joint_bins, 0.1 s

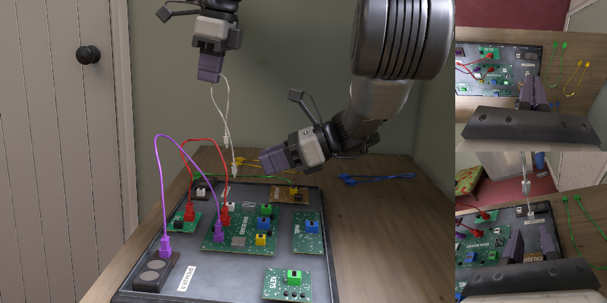R joints -7 2 -36 70 65 -81 65, 136 60 93, -58 71 -40, 77 64 0, 30. L joints 43 32 -127 139 -153 94 -116, 69 157 256, -9 15 -99, 86 51 0, 1. Torso joints 615. Base. Camera -476 -478 344, 66 70 -27, 73 -68 1

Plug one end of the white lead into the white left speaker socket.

125 126 126 130 124 134 129 81 128 128 128 128 128 128 128 0 128 128 128 128
